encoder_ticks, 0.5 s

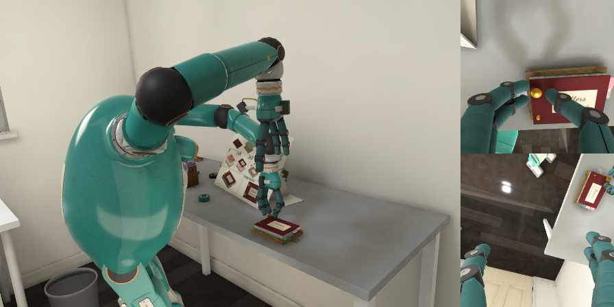R joints 89 110 -57 121 117 -99 -9, 310 -384 325, 1 0 -100, 68 73 1, 126, tips 0 -75 146, 12 74 147, -12 74 147. L joints 94 15 -84 78 -94 79 12, 415 -96 54, -1 0 -100, 34 -94 -1, 22, tips 0 20 146, 12 -19 147, -12 -19 147. Torso joints 479. Base. Camera 9 -1142 539, 25 94 -24, 96 -27 -6
3060,3295,1399,3427,3380,920,1940,126,0,-75,146,12,74,147,-12,74,147,3115,2215,1094,2935,983,2942,2189,22,0,20,146,12,-19,147,-12,-19,147,479,0,0,2048

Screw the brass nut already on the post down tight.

3060,3295,1399,3427,3380,920,1941,126,0,-75,146,12,74,147,-12,74,147,3103,2219,1107,2942,968,2955,2920,22,0,20,145,12,-20,147,-12,-19,147,479,0,0,2048
